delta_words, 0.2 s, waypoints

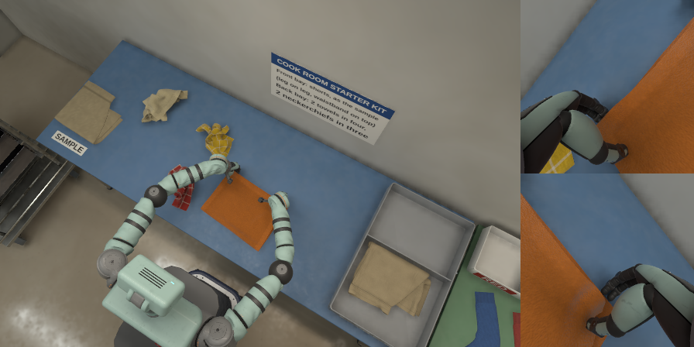R 49 1680 458, -15 96 -25, 47 29 84, 38, tips 13 14 105, 18 64 105, 3 65 105. L -170 1679 602, -15 96 -25, -64 -28 -71, 37, tips 13 -14 104, 18 -64 105, 3 -64 105. Base. Camera 1707, -2 94 34, 100 2 0

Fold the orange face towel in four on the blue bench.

R right 1 close 1t500500500i500500500m500500500 L right 1 away 1t500500500i500500500m500500500
